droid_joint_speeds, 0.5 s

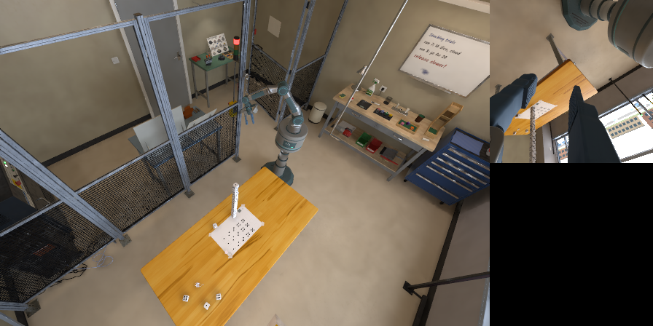R joints 79 30 92 25 83 -92, 230 -453 468, 34 45 -82, -16 89 42, 57. Torso joints 381. Base. Camera 1892 -232 1926, -60 -9 -79, -25 97 8

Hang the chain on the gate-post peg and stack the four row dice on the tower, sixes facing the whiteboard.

[0.00, 0.00, 0.01, 0.00, 0.00, 0.00, 0.37, 0.000, 0.017, -0.190, 0.132]
